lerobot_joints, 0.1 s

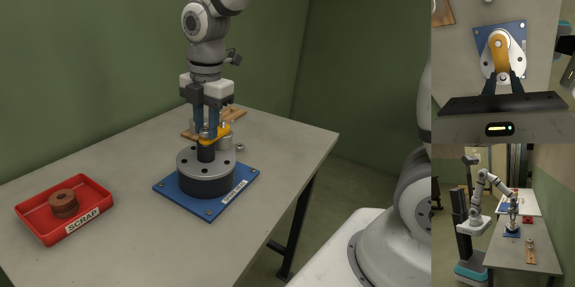R joints -9 11 121 -1 48 90, 472 66 155, 1 -1 -100, -99 -17 0, 29. Torso joints 463. Base. Camera 73 395 432, 64 -57 -52, -66 -75 2
{"j1.pos": -9.5, "j2.pos": 11.3, "j3.pos": 120.6, "j4.pos": -0.7, "j5.pos": 47.8, "j6.pos": 90.4, "grip.pos": 27, "t1.pos": 462.5, "forward.pos": 0.0, "left.pos": 0.0, "turn_left.pos": 0.0}

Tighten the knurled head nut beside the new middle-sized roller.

{"j1.pos": -9.5, "j2.pos": 11.2, "j3.pos": 120.8, "j4.pos": -0.6, "j5.pos": 47.3, "j6.pos": 120.8, "grip.pos": 22, "t1.pos": 462.5, "forward.pos": 0.0, "left.pos": 0.0, "turn_left.pos": 0.0}
